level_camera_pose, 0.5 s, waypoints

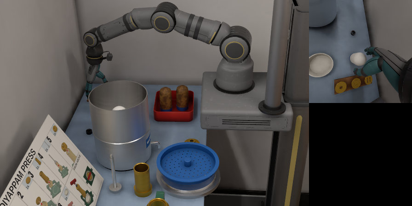R -251 915 1616, 47 85 26, -74 53 -41, 71, tips 13 29 104, 20 111 91, 3 115 97. Base. Camera 1780, -3 53 85, 100 5 0
R437729654547585526426553459071t500500500i500500500m500500500 B500500500

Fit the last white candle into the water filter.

R437742654545586525425552459071i500501500
